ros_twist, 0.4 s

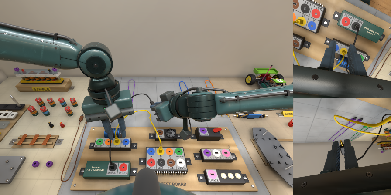R 472 -32 911, 60 47 -65, -62 79 0, 10. L 336 82 947, -18 -9 -98, -19 98 -5, 24. Base. Head 0 43. Camera 112 0 1293, 73 0 -68, 0 -100 0

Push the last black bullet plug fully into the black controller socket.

right_twist: {linear: {x: 0.000, y: 0.000, z: 0.000}, angular: {x: 0.00, y: 0.00, z: 0.00}}
right_gripper: {position: 0.000}
left_twist: {linear: {x: 0.196, y: -0.089, z: 0.063}, angular: {x: -0.17, y: 0.51, z: 0.48}}
left_gripper: {position: 0.024}
cmd_vel: {linear: {x: 0.000, y: 0.000}, angular: {z: 0.000}}
head: {pan: 0.00, tilt: 0.00}
